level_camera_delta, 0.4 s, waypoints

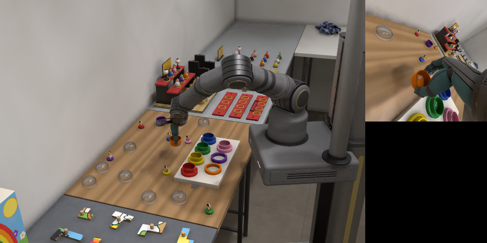R -57 851 1477, 0 100 0, -9 0 100, 41, tips 13 13 104, 18 67 105, 3 67 105. Base. Camera 936, -2 46 89, 100 3 0

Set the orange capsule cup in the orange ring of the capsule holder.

R603502403500534499485t500513498i500491499m500495499 B500500500
